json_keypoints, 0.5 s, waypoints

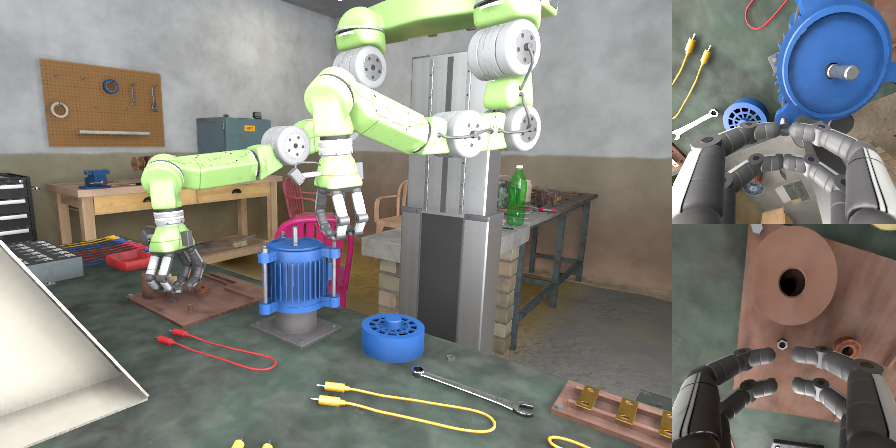R 609 -280 33, -2 8 -100, -96 -27 0, 15, tips 18 -15 130, 18 15 130, -18 15 130, -18 -15 130. L 476 73 185, -8 4 -100, -42 -91 0, 8, tips 19 12 131, 18 -12 131, -18 -6 130, -18 6 130. Base. Camera 1076 573 356, -75 -64 -18, -65 76 1
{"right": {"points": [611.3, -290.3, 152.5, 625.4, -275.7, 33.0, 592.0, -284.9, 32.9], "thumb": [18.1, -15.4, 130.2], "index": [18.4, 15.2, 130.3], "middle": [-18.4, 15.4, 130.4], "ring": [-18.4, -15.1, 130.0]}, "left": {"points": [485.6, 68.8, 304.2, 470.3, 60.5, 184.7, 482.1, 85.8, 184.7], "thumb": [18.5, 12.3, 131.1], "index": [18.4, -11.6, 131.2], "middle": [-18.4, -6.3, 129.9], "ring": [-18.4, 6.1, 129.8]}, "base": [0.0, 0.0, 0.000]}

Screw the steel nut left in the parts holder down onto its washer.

{"right": {"points": [611.7, -288.8, 151.2, 625.5, -274.5, 31.7, 592.3, -283.5, 31.7], "thumb": [18.0, -15.4, 130.2], "index": [18.4, 15.7, 131.1], "middle": [-18.4, 14.7, 129.7], "ring": [-18.4, -14.9, 130.1]}, "left": {"points": [485.6, 70.3, 301.9, 472.0, 65.4, 182.3, 480.4, 83.5, 182.3], "thumb": [18.5, 7.8, 128.3], "index": [18.4, -5.3, 128.3], "middle": [-18.4, -3.1, 128.3], "ring": [-18.4, 3.0, 128.2]}, "base": [-0.3, 0.1, 0.000]}
